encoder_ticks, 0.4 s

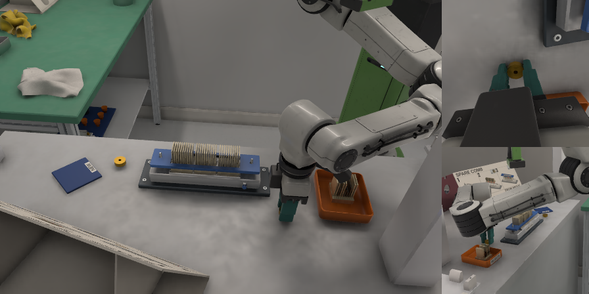R joints -99 73 92 101 -73 -91 32, 640 314 17, 0 0 -100, -56 -83 0, 27. Torso joints 378. Base. Camera 1037 653 608, -42 -64 -65, -85 52 4
923,2884,3097,3199,1215,1009,2410,27,378,0,0,2048

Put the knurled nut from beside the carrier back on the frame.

927,2899,3067,3220,1193,979,2351,0,378,0,0,2048
